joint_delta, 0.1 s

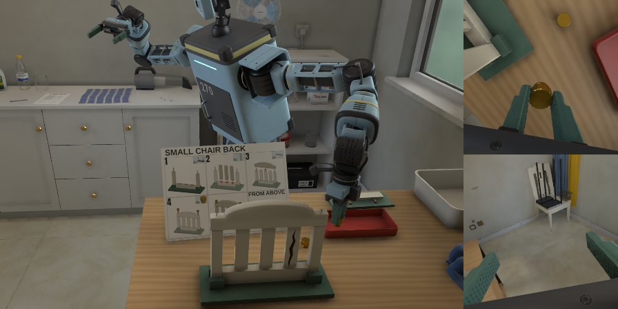R joints 71 68 -10 134 -101 65 22, 451 -261 539, 81 51 -29, 55 -83 9, 110. L joints 84 120 -94 90 103 -66 74, 132 732 171, -1 0 -100, -95 -30 1, 27. Torso joints 466. Base. Camera 912 1336 812, -51 -75 -43, -83 55 3

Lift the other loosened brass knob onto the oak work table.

R497500500501499499500500 L537496409493489557229489 T501 B500500500
